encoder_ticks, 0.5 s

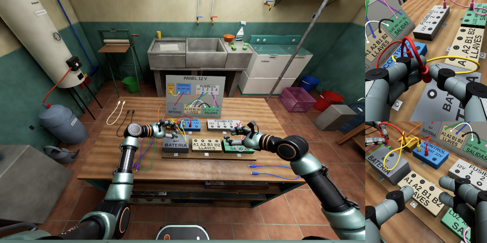R joints -9 43 126 60 -54 72, 502 -223 241, 63 53 -57, 64 -76 0, 32, tips 0 -25 145, 12 24 146, -12 24 147. L joints 15 -2 87 54 -71 11, 598 38 165, 43 -79 -44, -90 -37 -22, 4, tips 0 11 145, 12 -8 146, -12 -12 147. Torso joints 836. Base. Head 0 48. Camera 132 -1 746, 67 0 -74, 0 -100 0
1948,2540,3483,2736,1435,2868,32,0,-25,145,12,24,146,-12,24,147,2215,2022,3043,2662,1244,2172,4,0,11,145,12,-8,146,-12,-12,147,836,0,0,2048,2048,2593

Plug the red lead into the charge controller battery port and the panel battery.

1948,2541,3483,2736,1435,2867,32,0,-25,145,12,24,146,-12,24,147,2218,2015,2998,2627,1248,2136,0,0,-5,137,12,4,141,-12,2,141,836,0,0,2048,2048,2593
